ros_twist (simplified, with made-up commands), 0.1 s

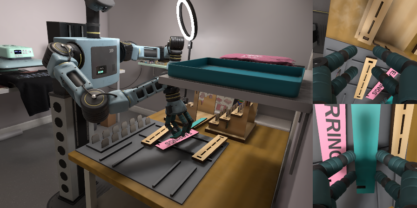R 542 -69 85, 31 -4 -95, 92 -25 31, 25, tips 18 -19 130, 19 22 131, -19 22 130, -19 -20 131. L 396 212 201, 0 0 -100, 99 15 0, 21, tips 19 19 131, 19 -19 131, -19 -19 131, -19 19 131. Base. Camera 772 -860 470, -38 87 -31, 91 41 5

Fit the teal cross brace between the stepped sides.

right_twist: {linear: {x: -0.065, y: 0.039, z: 0.087}, angular: {x: -0.10, y: -0.93, z: 0.38}}
right_gripper: {position: 0.010}
right_thumb: {thumb_x: 0.000, thumb_y: 0.000, thumb_z: 0.000}
right_index: {index_x: 0.000, index_y: 0.000, index_z: 0.000}
right_middle: {middle_x: 0.000, middle_y: 0.000, middle_z: 0.000}
right_ring: {ring_x: 0.000, ring_y: 0.000, ring_z: 0.000}
left_twist: {linear: {x: 0.056, y: -0.036, z: 0.049}, angular: {x: 0.06, y: -0.04, z: 0.05}}
left_gripper: {position: 0.022}
left_thumb: {thumb_x: 0.000, thumb_y: 0.000, thumb_z: 0.000}
left_index: {index_x: 0.000, index_y: 0.000, index_z: 0.000}
left_middle: {middle_x: 0.000, middle_y: 0.000, middle_z: 0.000}
left_ring: {ring_x: 0.000, ring_y: 0.000, ring_z: 0.000}
cmd_vel: {linear: {x: 0.000, y: 0.000}, angular: {z: 0.00}}
